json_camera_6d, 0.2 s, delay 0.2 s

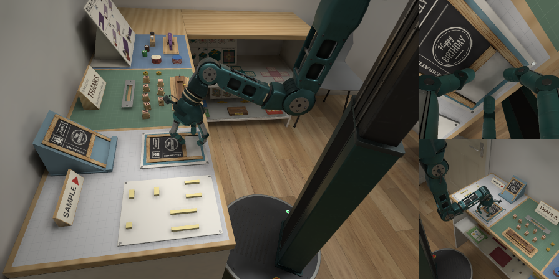R -60 -6 839, 3 70 72, 92 -31 26, 46, tips 0 -31 152, 28 16 152, -27 16 152. Base. Camera 1456, 7 -73 -68
{"arm": {"position": [-0.060, -0.006, 0.839], "rotation": [-0.401, -0.649, 0.646, 0.916, -0.305, 0.262], "gripper": 0.046, "thumb": [0.000, -0.031, 0.152], "index": [0.028, 0.016, 0.152], "middle": [-0.027, 0.016, 0.152]}, "base": [0.000, 0.000, 0.000]}

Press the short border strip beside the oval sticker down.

{"arm": {"position": [-0.058, -0.003, 0.842], "rotation": [-0.400, -0.649, 0.647, 0.916, -0.304, 0.261], "gripper": 0.047, "thumb": [0.000, -0.031, 0.152], "index": [0.028, 0.016, 0.152], "middle": [-0.027, 0.015, 0.152]}, "base": [0.000, 0.000, 0.000]}
